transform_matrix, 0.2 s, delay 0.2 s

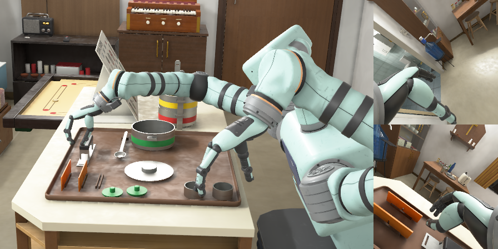R 736 -179 91, 11 24 -97, 99 -2 11, 15, tips 12 26 104, 20 54 105, 5 53 105. L 386 430 267, 0 0 -100, -87 -50 0, 81, tips 13 10 103, 18 -89 104, 3 -90 105. Base. Camera 480 1230 640, -3 -94 -33, -100 2 5
right matrix: -0.007 0.994 0.112 0.736 0.971 -0.020 0.237 -0.179 0.237 0.110 -0.965 0.091; gripper: 0.015; thumb: 0.012 0.026 0.104; index: 0.020 0.054 0.105; middle: 0.005 0.053 0.105
left matrix: 0.501 -0.865 0.002 0.386 -0.865 -0.501 0.005 0.430 -0.003 -0.004 -1.000 0.267; gripper: 0.081; thumb: 0.013 0.010 0.103; index: 0.018 -0.089 0.104; middle: 0.003 -0.090 0.105
base: 0.000 0.000 0.000

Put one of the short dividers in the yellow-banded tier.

right matrix: 0.003 0.992 0.125 0.752 0.966 -0.035 0.254 -0.126 0.257 0.120 -0.959 0.076; thumb: 0.013 0.026 0.104
